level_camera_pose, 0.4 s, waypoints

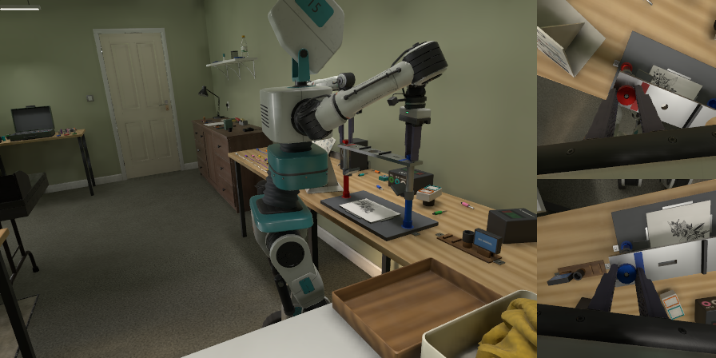R 480 306 1161, -1 100 0, -8 0 100, 30. L 328 305 1510, 0 100 1, 81 0 -59, 30. Base. Camera 576, -2 29 96, 100 7 0
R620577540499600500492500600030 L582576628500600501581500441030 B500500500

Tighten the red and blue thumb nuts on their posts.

R620576540499600500571500571001 L582576627501600500509500400001
